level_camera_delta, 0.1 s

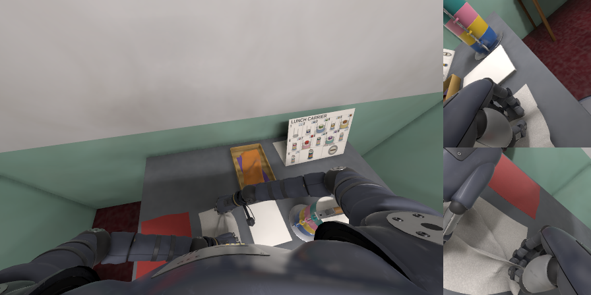R 11 801 171, -4 100 0, -99 -4 -13, 0, tips 15 42 123, 20 55 125, 5 56 124, -12 52 122, -28 54 109. L 35 817 15, 7 100 1, -99 7 -15, 10, tips 16 -38 121, 21 -62 124, 4 -66 124, -13 -64 122, -28 -66 109. Base. Head -9 54. Camera 831, 0 81 58, 100 0 0

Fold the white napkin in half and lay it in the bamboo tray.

R500504500500500500500t501512495i500493497m500498499r500500500l500500500 L500501500500500500508t499510503i500495502m500498501r500502500l500502500 E500499
